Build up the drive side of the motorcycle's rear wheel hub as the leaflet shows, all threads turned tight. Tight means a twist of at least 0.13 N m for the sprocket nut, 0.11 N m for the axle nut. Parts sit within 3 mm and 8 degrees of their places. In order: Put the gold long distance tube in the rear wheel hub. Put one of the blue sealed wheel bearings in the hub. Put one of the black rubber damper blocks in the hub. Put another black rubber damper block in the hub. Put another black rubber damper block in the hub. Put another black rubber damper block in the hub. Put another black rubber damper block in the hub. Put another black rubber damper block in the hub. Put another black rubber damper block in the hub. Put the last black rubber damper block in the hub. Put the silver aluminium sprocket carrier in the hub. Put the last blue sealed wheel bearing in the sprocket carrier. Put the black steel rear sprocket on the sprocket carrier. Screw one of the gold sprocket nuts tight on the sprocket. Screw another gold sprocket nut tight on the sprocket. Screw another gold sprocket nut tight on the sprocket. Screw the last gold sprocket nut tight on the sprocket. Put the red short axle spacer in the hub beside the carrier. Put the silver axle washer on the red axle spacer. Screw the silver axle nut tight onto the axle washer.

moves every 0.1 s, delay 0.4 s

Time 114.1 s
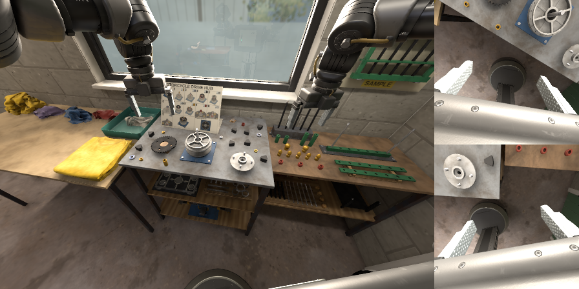C542 R579575358500600500599500512110e611498305 L445567365500600500599500512110e427497303 E493543

hold
B500500496
B500500485
B500500469
R502500499 L503499500 B500500453
R504500499 B500500440
R504500499 L504499500 B500500431
R503500499 B500500427
B500500425
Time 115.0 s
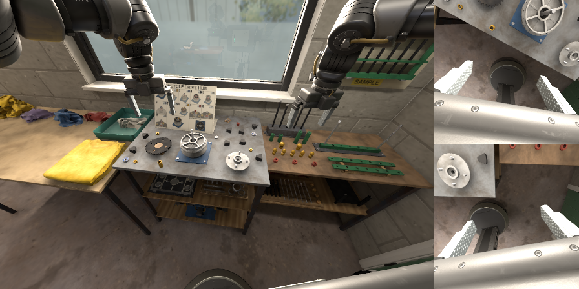C542 R580575358500600500599500512110e611498305 L446568365500600500599500512110e428497303 E493543

L499500499 B500500426
B500500432
B500500439
B500500451
B500500465
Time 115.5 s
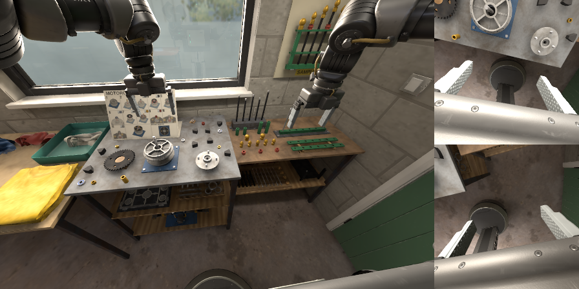C542 R580575358500600500599500512110e611498304 L446567366500600500599500512110e428497303 E493543

R497499500 L497500499 B500500481
R496499500 B503500497
R496500501 L496500499 B511500514
L497501501 B523501530
R497501504 L496502504 B536501545
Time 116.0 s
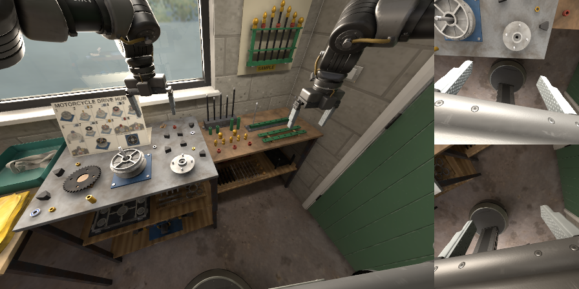C542 R580575358500600500599500512110e610498304 L446567366500600500599500512110e427497304 E493543

R496502506 B546502557
L496503504 B555503567
B559504574
R497498500 B563504576
B563504576
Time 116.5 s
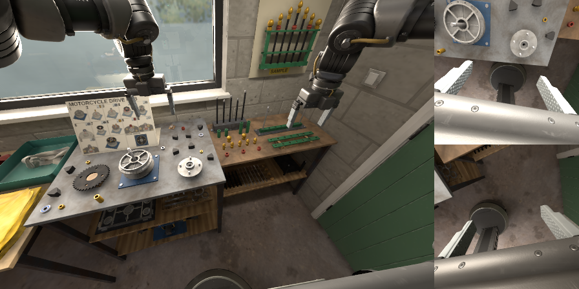C542 R579575358500600500599500512110e612498299 L445567365500600500599500512110e429497303 E493543

R498499500 L498500499 B559504571
B552504565
B543503553
R501497495 L501497496 B534502540
R502497494 B522501525
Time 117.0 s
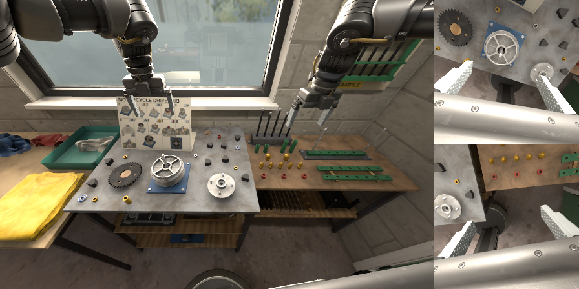C542 R579575358500600500599500512110e610498305 L445568365500600500599500512110e426497303 E493543

L504497496 B510501511
R505499495
L504498497
hold
R498500501
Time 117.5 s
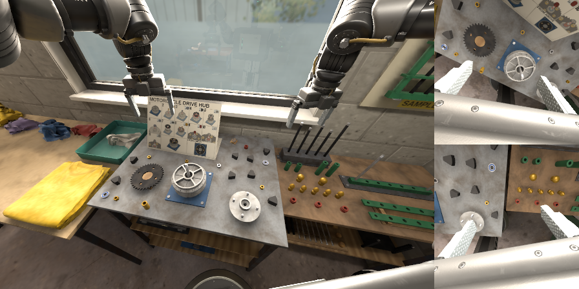C542 R579575358500600500599500512110e611498304 L445568365500600500599500512110e427497302 E493543

hold
hold
hold
hold
hold
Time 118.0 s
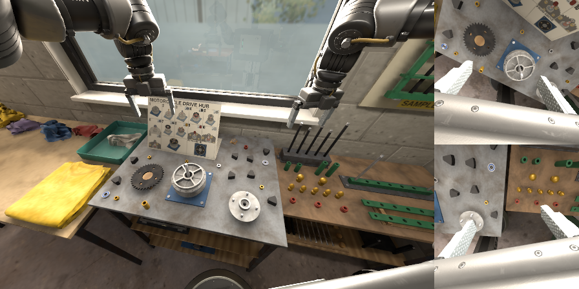C542 R579575358500600500599500512110e611498304 L445568365500600500599500512110e427497303 E493543

hold
L497504495500501500460 B500500500
L494510488500502500460
L491522479500505500460
L488534473500509500460
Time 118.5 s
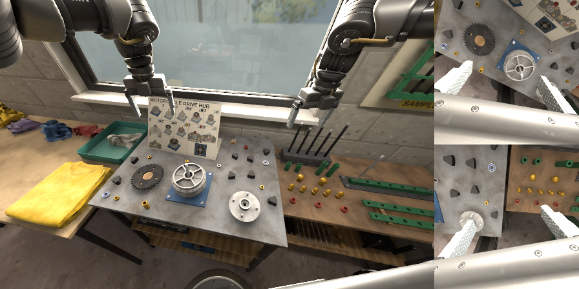C542 R579575358500600500599500512110e611498305 L445567365500600500599500512110e427497304 E493543

L486542469500512500460
L486545469500514499460e456514495
L487546469500515499473
L488546468500515500500
L488545468500515500500
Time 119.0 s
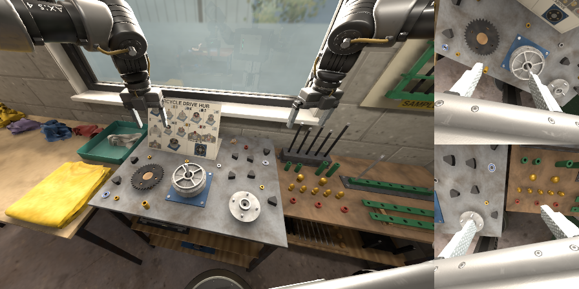C542 R579575358500600500599500512110e611498305 L441580355499600500600501501064e410500302 E493543

L488545469499516500500
L486546469499516500500e477521499
L487546470500515500500e477526500
L487546469500515500500e474534501
L488545469500514500500e476535501
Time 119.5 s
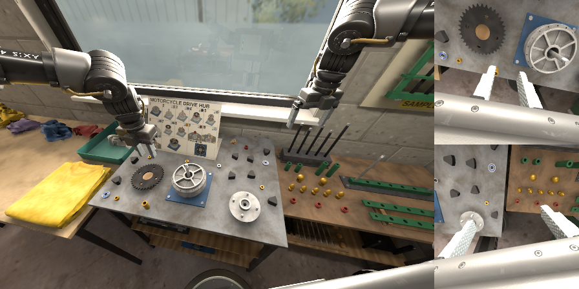C542 R579575358500600500599500512110e611498305 L435603340500600500597500475037e393509300 E493543

L487545470500513500500e481532500
L488543473500512500500
L491537479499509500500e487531501
L495527487500506500500e490530501
L498515494500503500500e492521500
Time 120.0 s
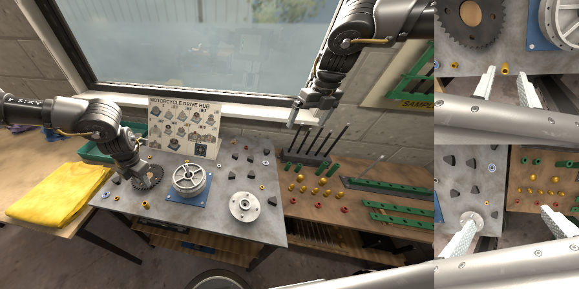C542 R579575358500600500599500512110e611498305 L428625325500600500588500452037e382524301 E493543

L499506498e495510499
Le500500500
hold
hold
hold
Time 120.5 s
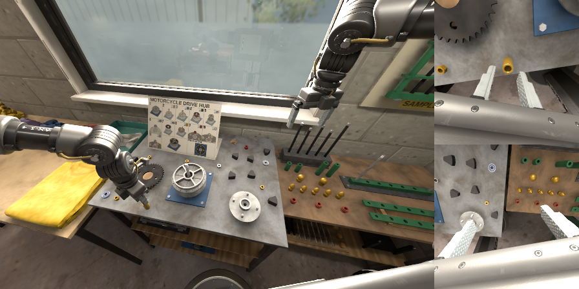C542 R579575358500600500599500512110e611498305 L426637319500600500583500444037e377535300 E493543

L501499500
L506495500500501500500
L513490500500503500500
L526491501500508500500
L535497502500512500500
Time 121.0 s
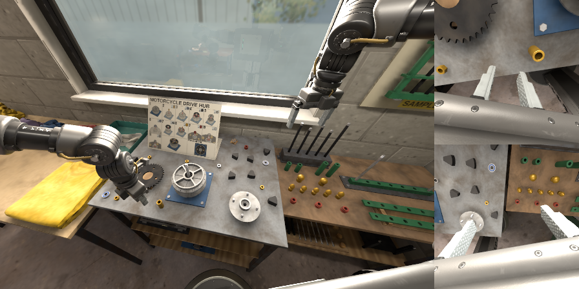C542 R579575358500600500599500512110e611498305 L426637319500600500583500444037e378535301 E493543

L532505502500512500500
L522509502500509500500
L510508501
hold
hold
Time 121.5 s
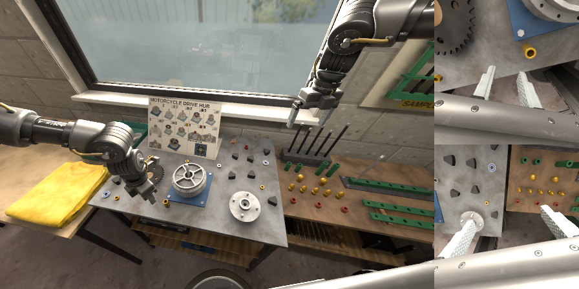C542 R579575358500600500599500512110e610498305 L437635320500600500574500433037e387534307 E493543

hold
hold
L507494500
L513490501
L517496501
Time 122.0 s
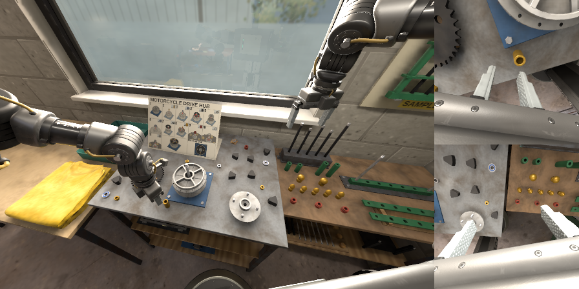C542 R579575358500600500599500512110e611498305 L440637320500600500572500430037e390535309 E493543

L516506501
L511509500e513504507
Le506501503
hold
hold
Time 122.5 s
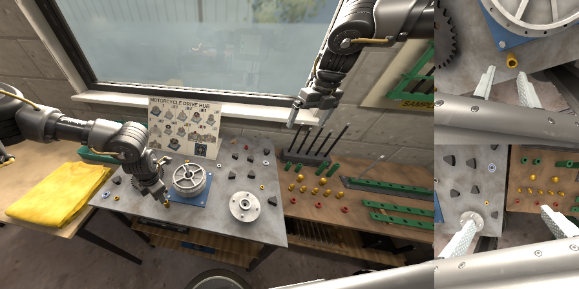C542 R579575358500600500599500512110e610498305 L446636320500600500572500430037e394535311 E493543

hold
hold
L501504500
L501509500
L500514499
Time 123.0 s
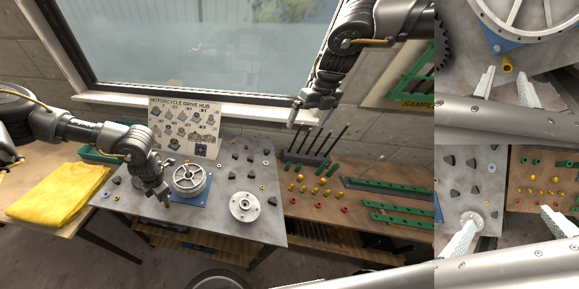C542 R579575358500600500599500512110e611498305 L447637320500600500572500430037e396535312 E493543

L499515499
L499513500
L500509500
L501505500
L501502500
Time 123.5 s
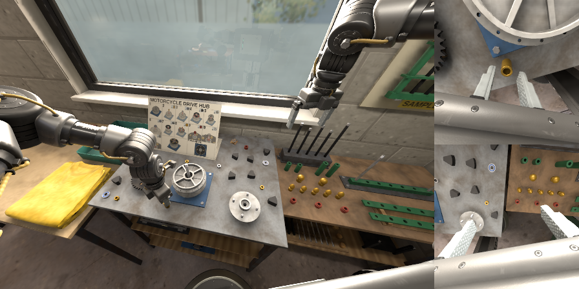C542 R579575358500600500599500512110e611498305 L447642320500600500572500430037e396539313 E493543

hold
hold
L500500500500500500463
hold
hold
hold
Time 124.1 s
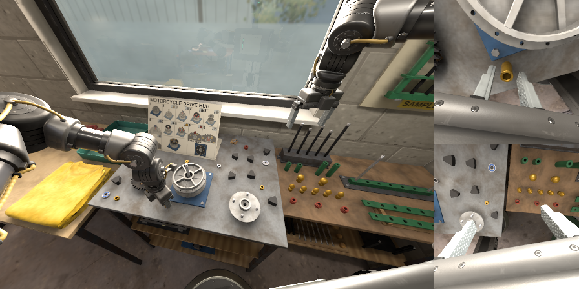C542 R579575358500600500599500512110e611498305 L447644320500600500572500430037e397541313 E493543

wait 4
L500496499
L500490500
L501479501
L502470503e500474495
L505460505e503466494
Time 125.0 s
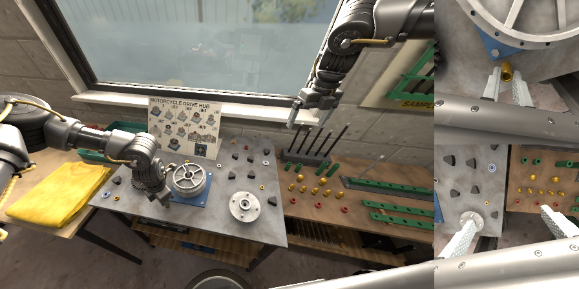C542 R579575358500600500599500512110e611498305 L447644320500600500572500430020e397541313 E493543

L508454509e505463493
L513449514e509463493
L517450518e514466494
L522452523e520468496
L525455527e527471498
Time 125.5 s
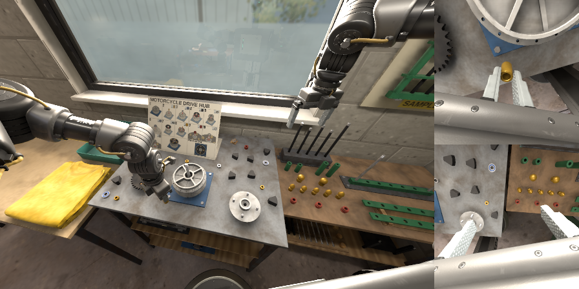C542 R579575358500600500599500512110e611498305 L448631322500600500572500430020e397528311 E493543

L528460530e531475500
L529465531
L527475529
L522486525
L514499516
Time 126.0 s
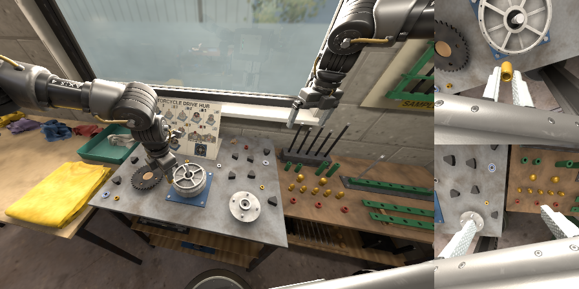C542 R579575358500600500599500512110e611498305 L458607332500600500572500430020e408513309 E493543

L507507508
L502509503
L501507501
L500504500
hold
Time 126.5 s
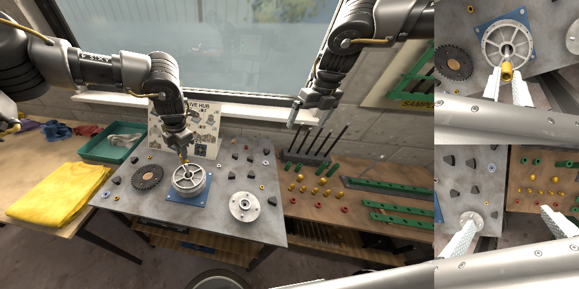C542 R579575358500600500599500512110e610498305 L469599344500600500572500430020e420511311 E493543

hold
hold
hold
L500501499
L500504499
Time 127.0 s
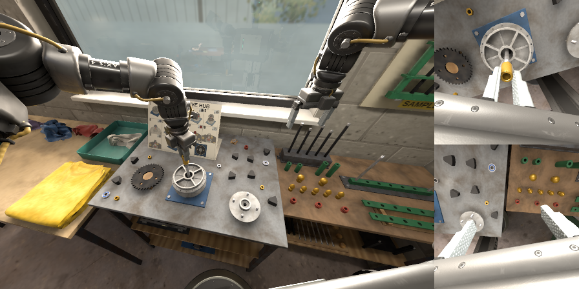C542 R579575358500600500599500512110e611498305 L469602344500600500572500430020e420513312 E493543

L500505499
L500505500
L500504500
L500504500
L500503500
hold
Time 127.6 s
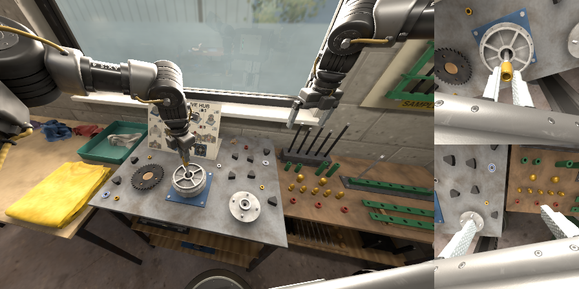C542 R579575358500600500599500512110e611498305 L469604344500600500572500430020e420514312 E493543

hold
hold
L499504499
L499510499
L499518499
L500523500
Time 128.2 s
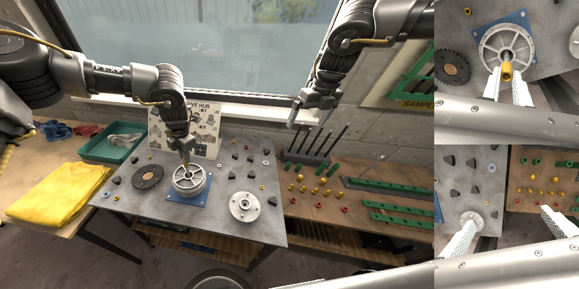C542 R579575358500600500599500512110e611498305 L469605344500600500572500430020e420515313 E493543

L500531499e501518507
L500540500e501523508
L499536499e502521507
L500530499
L499523499
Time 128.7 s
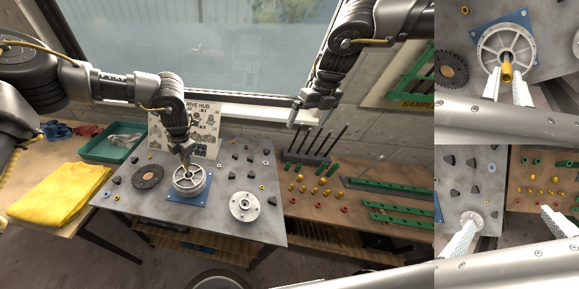C542 R579575358500600500599500512110e611498305 L469614344500600501572500430020e420521315 E493543

L499517499
L499511499
L499506499500500500510
hold
hold
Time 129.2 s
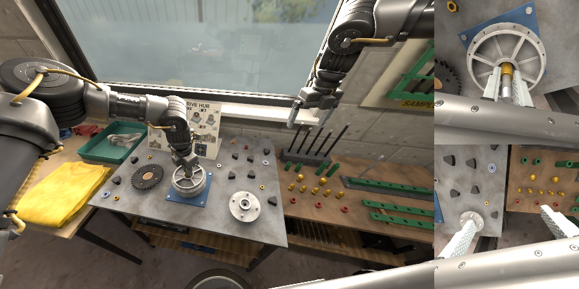C542 R579575358500600500599500512110e610498305 L469627344500600500572500430020e421529318 E493543

hold
hold
hold
R498506503500500500460 L500490500
R495513506500499500460 L500478500
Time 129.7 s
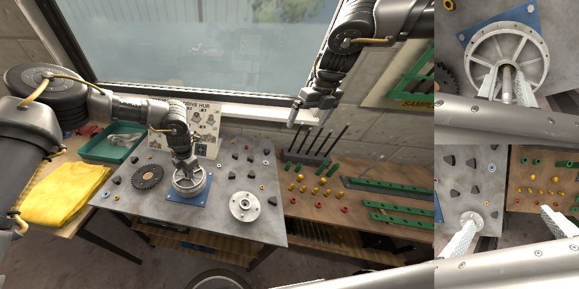C542 R579575358500600500599500512110e611498305 L469629344500600500572500430030e421531318 E493543

R492528509500497500460 L500462500
R490540512500495500460 L498455499499500500503
R490550514500493500462 L487455495499499500500e486467486
R489553515500492500500 L474462489500497500500e473471483
R489553514500492500500 L460473482500495500500e460478480
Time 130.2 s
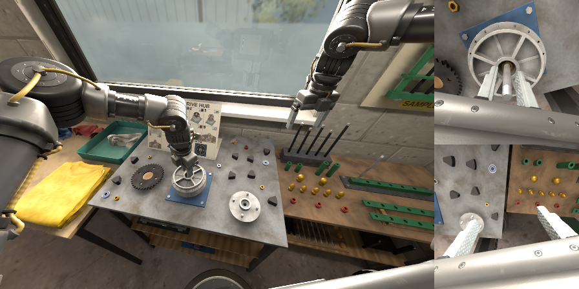C542 R578580360500600500599500513084e610501308 L469622344500600500572500430030e420526317 E493543

R488552514501492500500e493536523 L453481479500493500500e454485478
R488552514501492500500e494541522 L449485477499492500500
R489553514501492500500e492543522 L449485478499491500500
R490553514500492500500e489540519 L450486478499491500500
R490553514500492500500e487543518 L450487478500491500500
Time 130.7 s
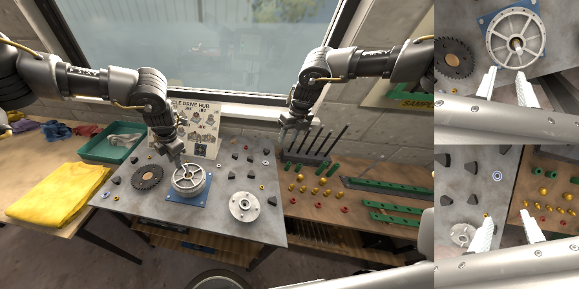C542 R573605367500600500597500526046e606515319 L455605338500600500576500435033e406513308 E493543

R490552514501492500500 L448487477500491501500
R490549512501493500500 L447486477500491501500
R493539509501495500500 L449486477499491500500e463493460
R496530506 L449486477499492500500e467490456
R498516503 L450488477500492500500e469493456
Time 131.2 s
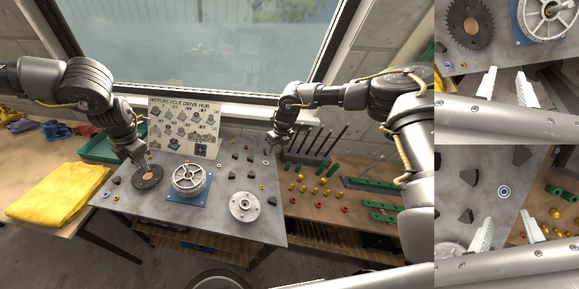C542 R567634375500600500592500540046e600537329 L428597326500600501586500448033e382510293 E493543

R499506500500499501500 L454490478500493500500
L462496483500494501500
R500499500500500500500 L474502489499497501500
L487504495
hold
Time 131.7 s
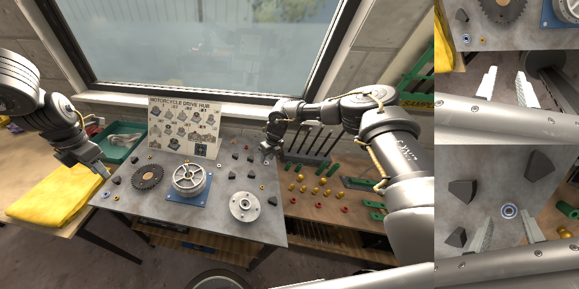C542 R565645377500600500590500543046e595545332 L406592316501600501591500459033e364508272 E493543

L500500500
hold
hold
hold
R501496501500496500500
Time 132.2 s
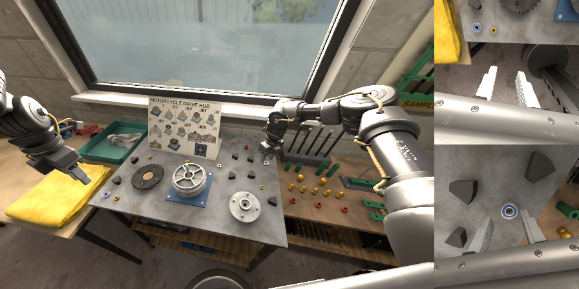C542 R565645377500600500590500543046e595545332 L399593313500600500592500462033e360510267 E493543

R503494503500491500500
R503497503500487500500e503501499
R502503502500487500500
R501505500500492500500
hold
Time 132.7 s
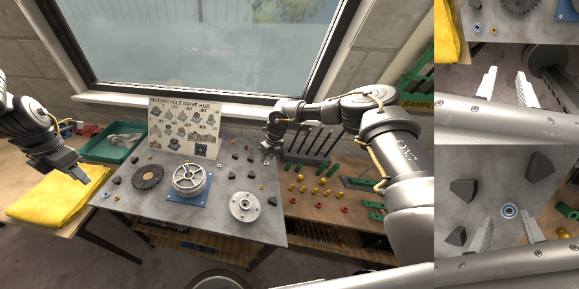C542 R566643377500600500588500548046e595544332 L399593313500600500592500462033e360510268 E493543

hold
R500500500500500500500
hold
hold
R501505500
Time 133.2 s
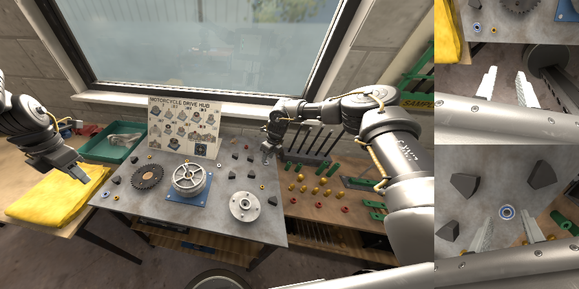C542 R566644378500600500581500558046e595545332 L399592313500600500592500462033e361510268 E493543

R501510500
R501514500
R500514500
R500512500
R500509500
R500505500
R500502500
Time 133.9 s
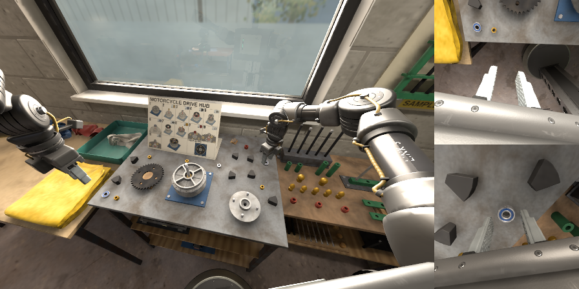C542 R567647378500600500581500558046e595548332 L399592313500600500592500462033e361510268 E493543

hold
R500500499500500500460
R500500499500500500460
R500500500500500500460
hold
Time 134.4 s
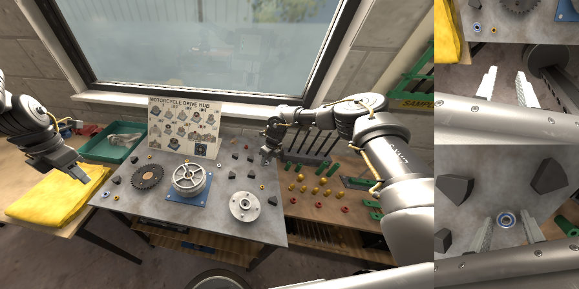C542 R567651378500600500581500558046e594550333 L399592313500600500592500462033e361510268 E493543

hold
hold
R499497499
R497494499
R489488496500499500500
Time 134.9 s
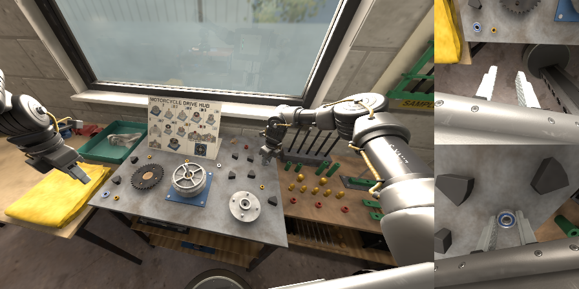C542 R567651378500600500581500558031e594550333 L399592313500600500592500462033e361510268 E493543

R479483492
R467478488500498500500
R460476486500497500500
R455474485500496500500e481482504
R454475484500497500500e478481504
R453475483500497500500
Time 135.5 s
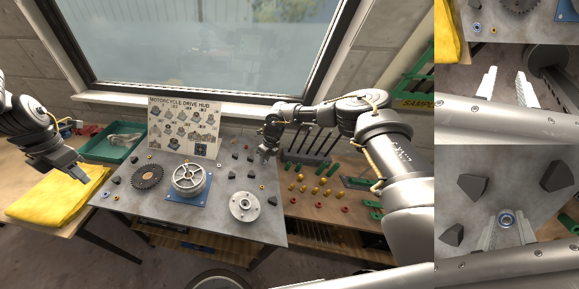C542 R559645375500600500581500559031e593546333 L399592313500600500592500462033e360510268 E493543

R452476482499496500500
R452475483499496500500
R452475483500496500500
R451474483500496500500
R452475483500496500500e464482499
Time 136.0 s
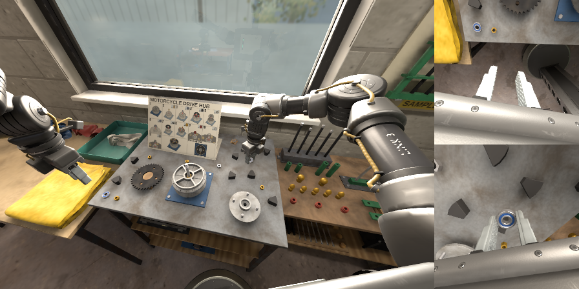C542 R536633368500600500577500564031e582539335 L399592313500600500592500462033e360510268 E493543

R451475483499496500500e460477496
R452475483500496500500e459474493
R452475483500496500500e460477491
R453475483500496500500e460481490
R452476483500496500500
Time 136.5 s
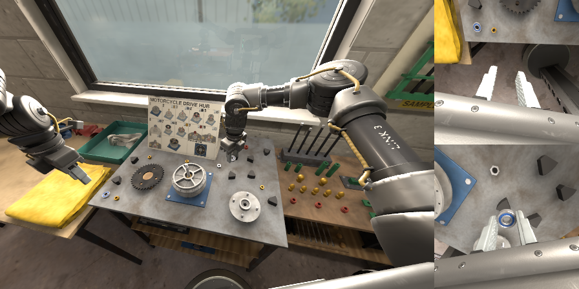C542 R510619359500600500572500570031e564530335 L399592313500600500592500462033e360510268 E493543

R452477483500496501500
R452481483500496501500e457484483
R453484483500496500500e456484480
R459492485500497500500e460493483
R465499487500498500500e468502488
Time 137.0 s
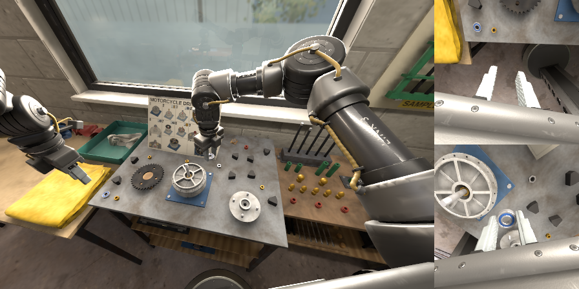C542 R489609351500600500567500574031e544521330 L399592313500600500592500462033e361510268 E493543

R479508493
R489512497500499501500
R497511499
R500507500
hold
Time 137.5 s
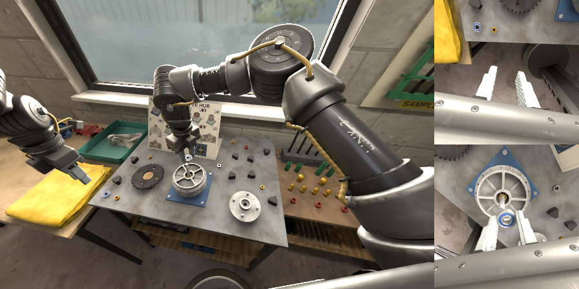C542 R470606345501600500564499577031e526519323 L399592313500600500592500462033e361510268 E493543

hold
hold
hold
hold
R502502500
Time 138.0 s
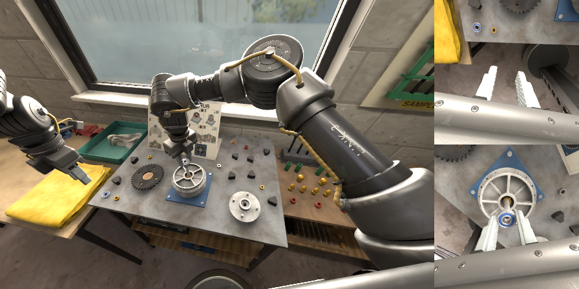C542 R469609344500600500563500577031e525521324 L399592313500600500592500462033e360510268 E493543

R502505500
R502506500
R501505500
R500504500
R500504500
R500503500
